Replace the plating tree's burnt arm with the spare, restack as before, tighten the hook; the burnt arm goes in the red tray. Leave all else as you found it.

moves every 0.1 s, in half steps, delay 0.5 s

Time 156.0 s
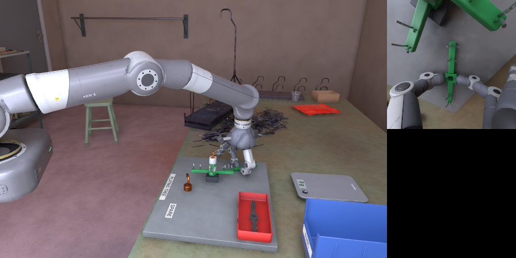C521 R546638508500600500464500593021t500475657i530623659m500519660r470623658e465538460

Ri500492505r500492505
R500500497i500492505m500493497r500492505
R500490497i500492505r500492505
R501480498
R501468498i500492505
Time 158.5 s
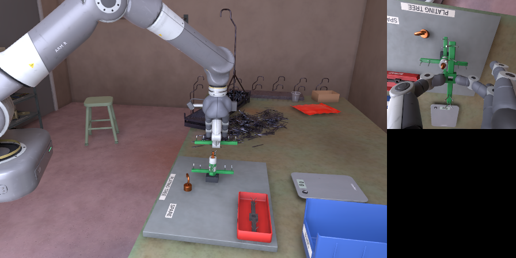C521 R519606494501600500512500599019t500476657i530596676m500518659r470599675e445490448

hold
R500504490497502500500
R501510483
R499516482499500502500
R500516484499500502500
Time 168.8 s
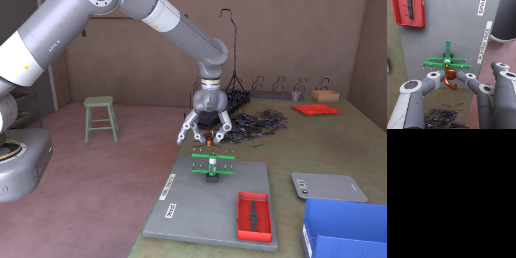C521 R515599490500600500401500512022t500475675i530597676m500520678r470596676e446486435

R512516497
R515522497
R514522498
R508520499
R503516500
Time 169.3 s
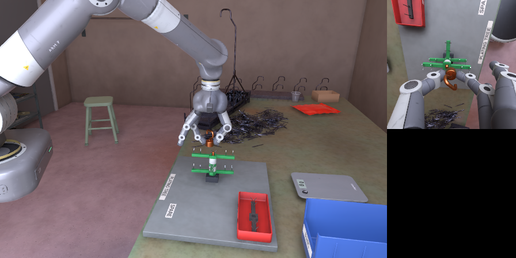C521 R515600490500600500401500513022t500475675i530594676m500520678r470594676e446486435

R500510500
R498508499
hold
hold
hold
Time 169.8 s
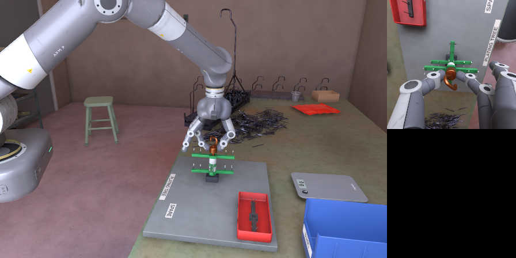C521 R518606489500600500401500513022t500475675i530594676m500520678r470594676e450490435

R500500500500526500500
R500500500500558500500
R500500500500582500500
R500500500500596500500
R500500500500604500500
R500500500500606500500
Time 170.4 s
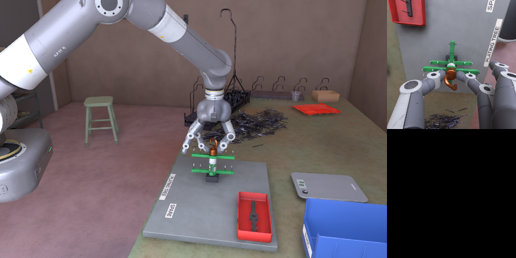C521 R518607489500600500402500520022t500475675i530594676m500520678r470594676e450490436

R500500500500608500500
R500500500500610500500
R500500500500608500500
R501500498500608500500e483498535
R501500498500610500500
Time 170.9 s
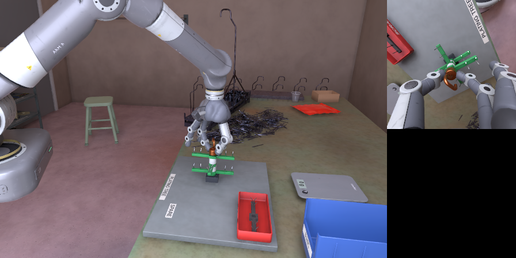C521 R518607489500600500447500585022t500475675i530594676m500520678r470594676e446489442

R500500500500608500500
R500500500500608500500
R498500499498608499500
R498500499498608499500
R498500499500608500500
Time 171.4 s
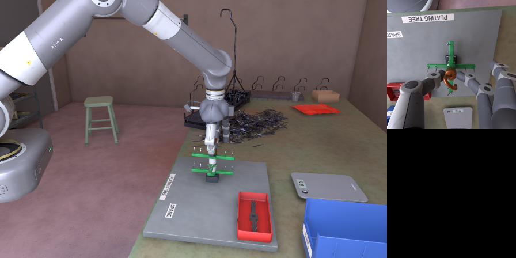C521 R518607489500600500546500589022t500475675i530594676m500520678r470594676e442488451

R500502500500608500500
R500502500500608500500
R498500499501608498500
R498500499501610498500
R500500500500608500500
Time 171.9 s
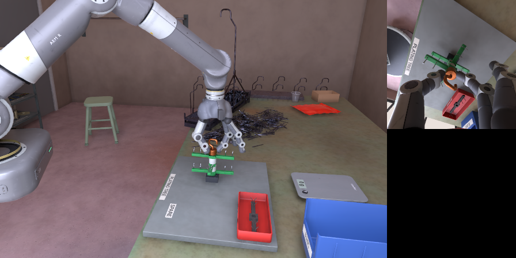C521 R518607489500600500600500505022t500475675i530594676m500520678r470594676e438489459

R500502500500608500500
R498502499498608499500
R497500500500608500500
R499500502500608500500
R500502500500608500500t500510497m500486495
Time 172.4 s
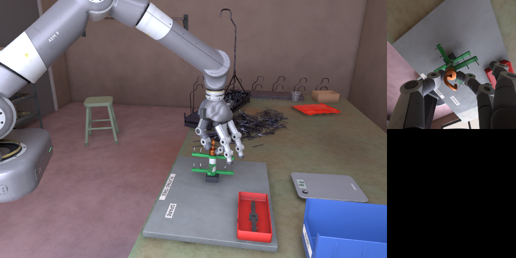C521 R518607489500600500555500416022t500475675i530594676m500520678r470594676e434491467

R500502500500608500500t500504499m500494498
R500500500500604500500t500499500m500501500
R500502500499568502500t500498500m500502500
Rt500497500m500503500
R501500498500502500500t500496500m500503500
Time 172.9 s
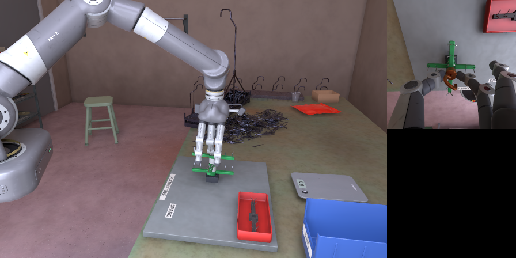C521 R518607489500600500447500415022t500475675i530594676m500520678r470594676e429496477

Rt500494500i500514493m500507500r500514493
Rt500496500i500520489r500520489
Rt500498500i500520488m500504500r500520488
R500500500500488500500i500515489r500516489
R500500500500462500500i500511491r500511491
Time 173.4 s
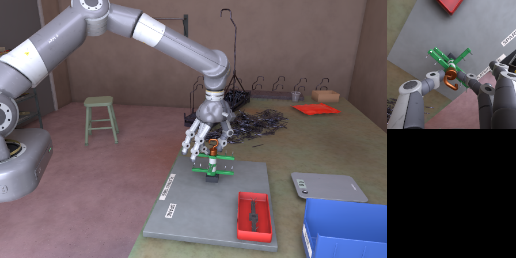C521 R518607489500600500412500452028t500472676i530594676m500523678r470594676e427500482

R498500499500434500500i500508493r500507494
R498500499500410500500i500505496r500504496
R500498500500396500500
R501498498500392500500
R500498500500392500500
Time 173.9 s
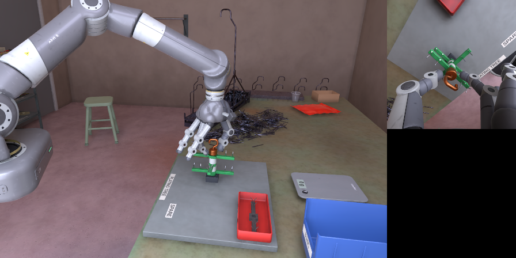C521 R518607489500600500416500445038t500468676i530618663m500529678r470619662e428498481

R500500500500392500500r500501500
R500500500500392500500
R501498498500392500500
R500498500500392500500e514492473
R500500500499392502500
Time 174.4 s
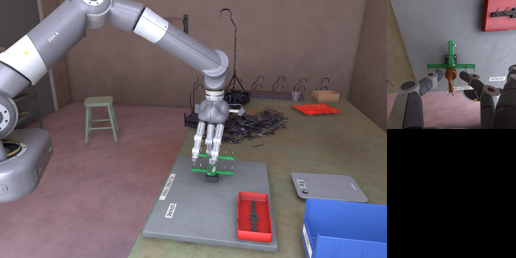C521 R518607489500600500492500400038t500468676i530625657m500529678r470624657e432493471

R500500500499392502500
R500498500502392501500
R500500500502392501500
R500502500500392500500
R500500500500392500500
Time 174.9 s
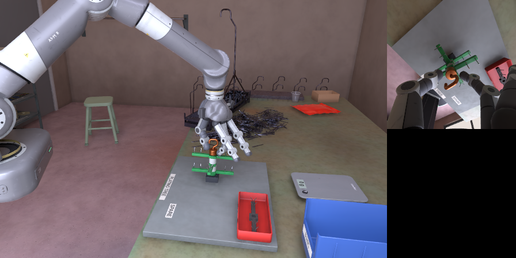C521 R518607489501600499582499443038t500468676i530624657m500529678r470625657e436490463

R500498500500392500500
R500498500500392500500
R500500500499394502500
R498500499499394502500
R500500500500392500500
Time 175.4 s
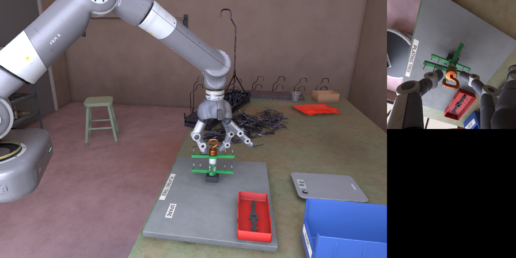C521 R518607489500600500591500542038t500468676i530624657m500529678r470625657e440488454

R500500500500392500500
R500502500500392500500
R500502500500392500500
R498500499499392502500
R498500499499394502500t500505500m500495500
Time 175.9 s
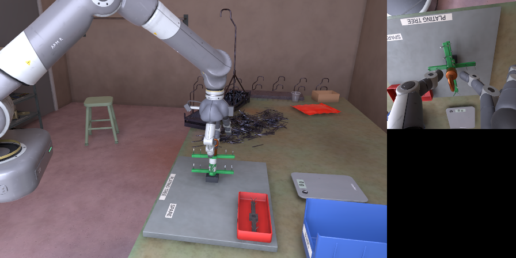C521 R518607489500600500510500600038t500468676i530624657m500529678r470625657e444488445

R500500500502396501500
R500500500502414501500m500495500
R501500498500454500500t500505500m500495500
Rt500504500m500495500
R499500502t500504500m500495500
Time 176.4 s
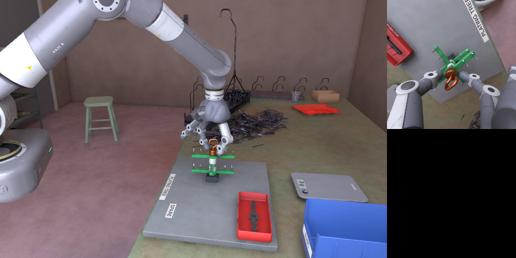C521 R518607489500600499419501559038t500468676i530624657m500529678r470625657e449490438

Rt500502499m500495498
Rt500507497i500495505m500488495r500496503
R500500500500502500500t500512495i500493506m500481492r500492506
R500500500500522500500t500512496i500493506r500493506
R500500500500550500500t500512496i500492506r500492506
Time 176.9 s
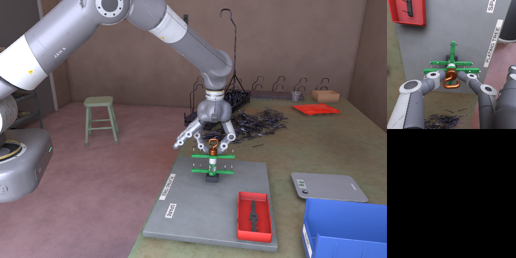C521 R518607489500600500401500512025t500474676i530624657m500523679r470625657e450491435

R500498500500576500500i500492506r500492506
R500498500500594500500i500492506r500492506
R500500500500602500500i500492505r500492505
R500500500500606500500i500493505r500492505
R500498500500608500500i500495503r500492505e483492535
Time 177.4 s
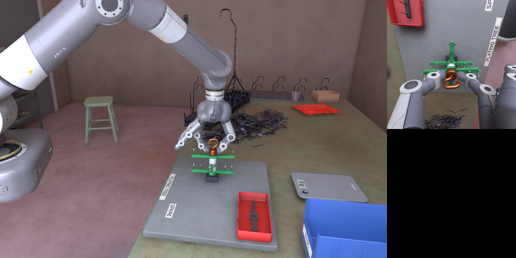C521 R518607489500600500403500524022t500475675i530618663m500521677r470618663e450491436

R500498500498610499500i500496502r500492504
R500500500498610499500i500499500
R501500498500608500500i500498501r500496502
R501498498500608500500i500496502r500496502
R501500498500608500500
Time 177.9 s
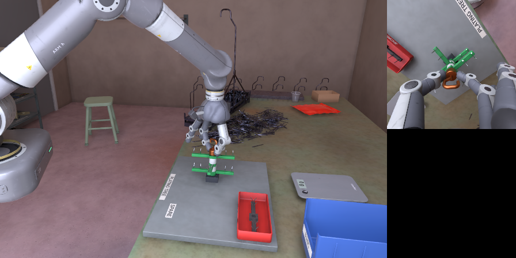C521 R518607489500600500461500592022t500476675i530607671m500521678r470605671e446489444

R498500499500608500500
R498498499500608500500i500497501r500498500
R498500499498608499500
R500500500498608499500i500497501
R500498500500608500500i500497501
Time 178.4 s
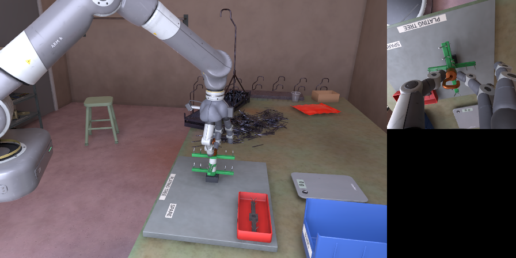C521 R518607489500600500560500580022t500476675i530601674m500521678r470597676e442488452

R498500499500608500500
R498500499500608500500
R498498499501608498500
R500500500501608498500
R500500500500608500500
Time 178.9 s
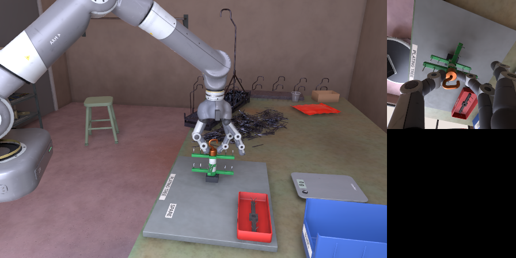C521 R518607489500600499599500489022t500476675i530597675m500521678r470594676e438489460

R500500500499610502500
R500500500500608500500
R498500499498608499500
R497498500498610499500t500510497m500484494
R499500502500608500500t500505499m500493498
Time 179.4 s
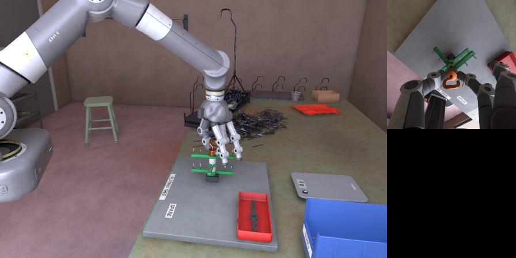C521 R518607489500600500541500409022t500476675i530595676m500521678r470594676e434492469

R500500500500606500500t500499500m500501500e482530542
R500500500500574500500t500498500m500502500
R499500502500532500500t500497500m500503500
Rt500496500m500503500
Rt500495500i500511494m500505500r500511495
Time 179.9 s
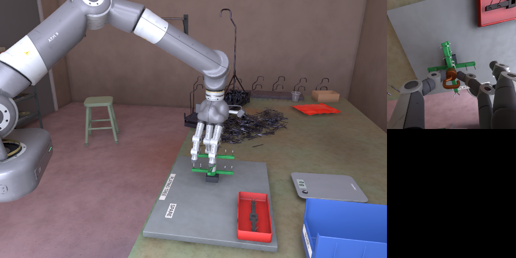C521 R518607489500600500441500419022t500476675i530595676m500521678r470594676e429497479

Ri500517491m500505500r500516491
Ri500517490r500521488
R501498498500480500500i500515490r500519487
R500500500500452500500i500513490r500514490
R500500500500424500500i500510492
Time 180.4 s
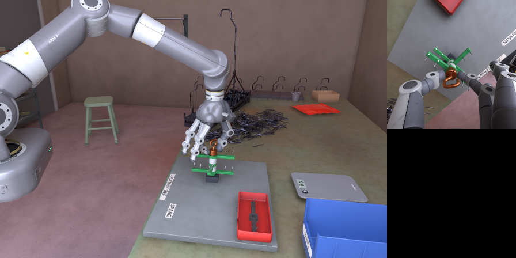C521 R518607489500600500412500452030t500472676i530595676m500525678r470595676e427500483

R501500498500404500500i500507495r500504497
R501498498500394500500
R500498500500392500500r500501499
R500498500500392500500
R500498500500392500500
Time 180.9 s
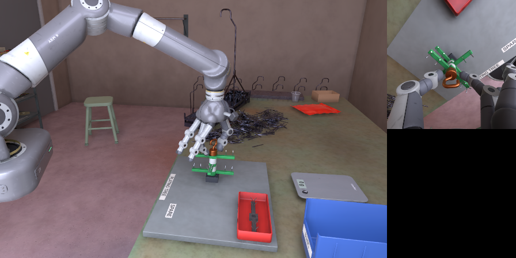C521 R518607489500600500427500432038t500468676i530619661m500529678r470622659e429497480

R500498500500392500500r500502498
R500500500500392500500
R500500500500392500500
R498500499500392503500
R498500499500392503500
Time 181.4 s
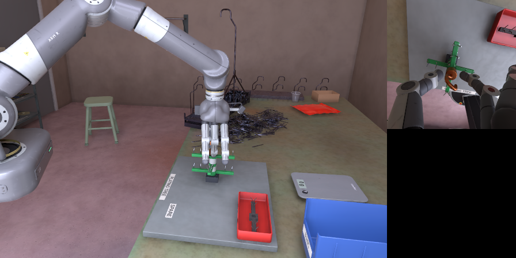C521 R518607489500600500519499402038t500468676i530625657m500529678r470623659e433492469

R500500500500392500500
R500500500500392500500
R500500500500394500500
R500500500500394500500
R500500500500392500500
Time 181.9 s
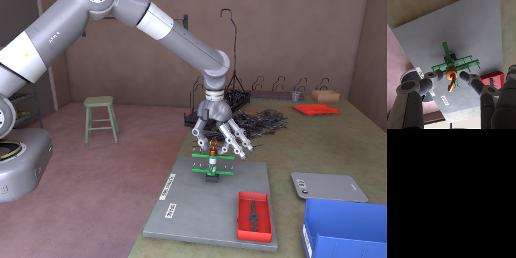C521 R518607489500600500595500467037t500469676i530624657m500529678r470623659e438489460

R500500500499392502500
R500500500499392502500
R500500500500392500500
R498500499502392501500
R500500497500392500500
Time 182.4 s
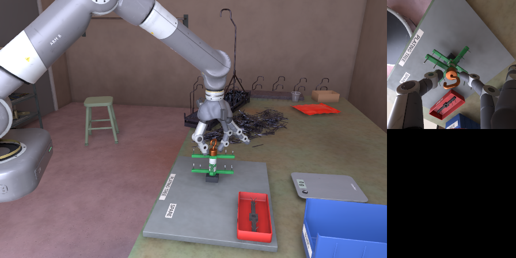C521 R518607489501600500576500564037t500469675i530624657m500529678r470623659e442488451

R501500498500392500500
R500500500499392502500
R500500500499392502500t500501500m500499500r500502498
R500502500500394500500t500504500m500496500e510506480
R500500500500396500500
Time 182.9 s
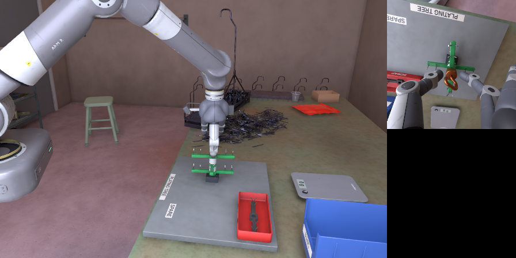C521 R518607489500600500483500599037t500469675i530624657m500529678r470623659e446489443

R500500500500424500500t500504500m500496500
R500500500500468500500t500504500m500496500
Rt500504500m500496500
Rt500504500m500496500
Rt500499500m500499500
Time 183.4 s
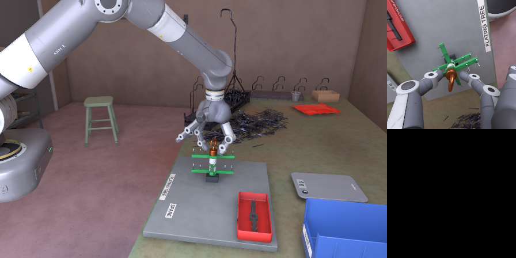C521 R518607489500600500407500536033t500470675i530624657m500527678r470622659e450490437

R500500500500518500500t500504499i500499501m500493498r500502498
R500500500500544500500t500508497i500495504m500486495r500498502
R500500500500570500500t500513496i500493506m500482493r500494505
R500500500500592500500i500493506r500492506
R501500498500602500500i500492506m500483494r500492506
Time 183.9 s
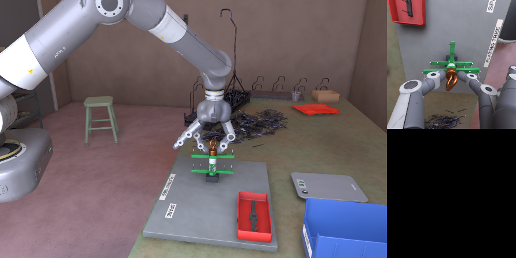C521 R518607489500600499401500512025t500475676i530624657m500523678r470622660e450491436

R500500500501606498500t500512496i500492506r500494504
R500500500501608498500i500492506r500498501
R500500500500608500500i500492505
R500500500500608500500
R500500500500608500500
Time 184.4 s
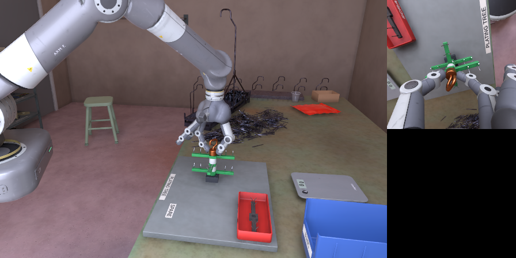C521 R518607489500600499425500566022t500475675i530618663m500521677r470613667e448490440

R500500497500608500500i500496502r500504497
R500500497500608500500i500494503
R500500500500610500500
R500500500500610500500i500495502
R498500499500608500500i500496502
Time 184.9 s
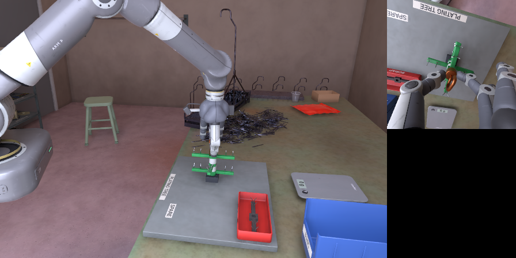C521 R518607489500600500519500598022t500476675i530605671m500521677r470603673e444488448

R498500499500608500500i500496502
R498500499500608500500
R500500500500608500500e482508539
R500500500500608500500
R500500500500608500500
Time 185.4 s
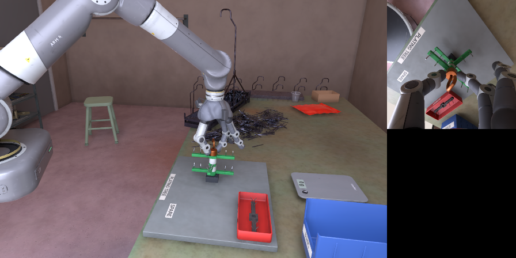C521 R518607489500600500597500524022t500476675i530598675m500521678r470602674e440488455

R498500499500608500500
R498500499500608500500
R500500500500608500500
R500500500500608500500
R500500500498608499500
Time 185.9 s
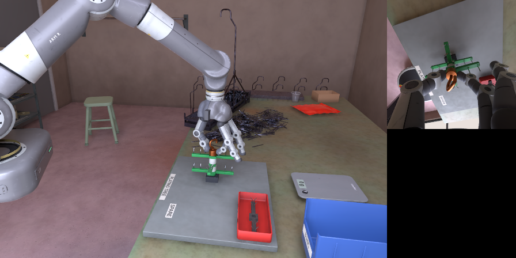C521 R518608489500600500577500436022t500476675i530596676m500521678r470602674e435491465

R498500499498608499500
R500500500500608500500t500506498m500491497r500503498
R500500500500610500500t500501500m500499500r500501500
R500500500500584500500t500498500m500501500
R500500500500538500500t500497500m500502500
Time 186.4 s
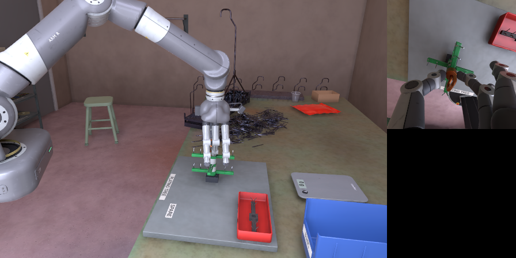C521 R518608489500600500484500401022t500476675i530596676m500521678r470602674e431495475

R498500499500508500500t500496500m500503500
Rt500495500i500508496m500506500r500507496
Rt500495500i500517490r500513491
Rt500497500i500522486r500511492
R501500498500496500500r500510492
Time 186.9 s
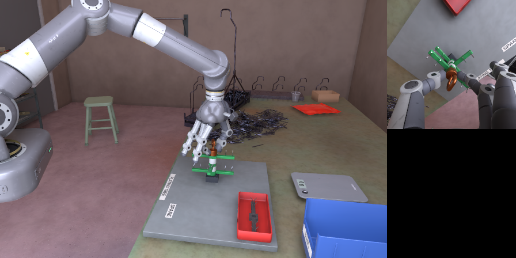C521 R518608489500600500413500451026t500474676i530596676m500523678r470601674e428500482

R500500500500476500500i500513490r500512491
R500500500500448500500i500508494r500510492
R501498498500420500500r500507494
R501498498500400500500i500502498
R500498500500392500500
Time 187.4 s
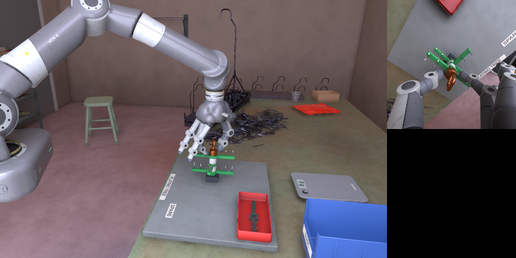C521 R518608489500600500413500451037t500469676i530614666m500529678r470613667e427500482

R500500500500392500500i500501499
R500500500500392500500i500505496
R500498500500392500500i500505496
R500498500500392500500i500502498
R500498500500394503500
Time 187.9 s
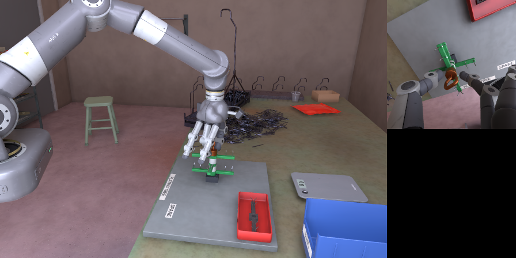C521 R518607489500600500463500407037t500468676i530623659m500529678r470624657e431494475

R500500500499394502500
R500500500500392500500i500502498
R500500500502392501500i500503497
R500500500502392501500
R500500500500392500500m500501500
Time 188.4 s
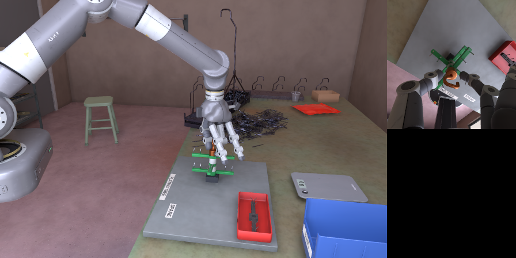C521 R518607489500600500561499421037t500468676i530624658m500529678r470624657e435490465

R498498499500392500500
R498500499500392500500
R501500498500392500500
R500500500499392502500
R500500500499392502500
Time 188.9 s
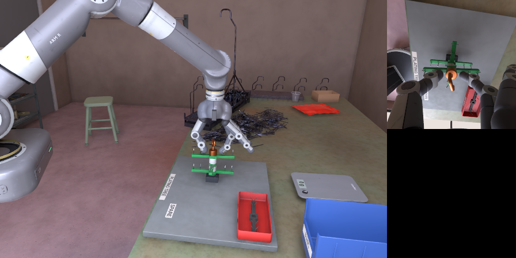C521 R518607489500600500599500512037t500469676i530622659m500529678r470624657e440488456

R500500500500392500500
R500500500500392500500e510502477
R500500500500392500500
R499500502500392500500
R498500499499392502500
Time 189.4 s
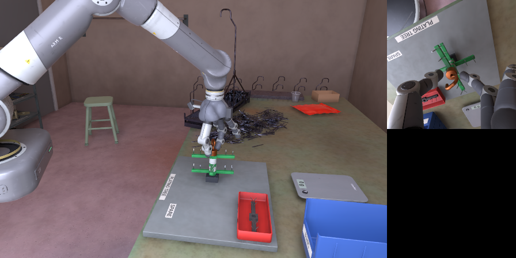C521 R518607489500600499540500592038t500469676i530622659m500530678r470624657e444488447

R498502499499394502500t500503500i500503498m500497500
R500502500502394501500t500504500m500495500
R501500498502398501500t500504500
R501498498500434500500t500504500m500495500
R499500502500476500500t500504500m500495500
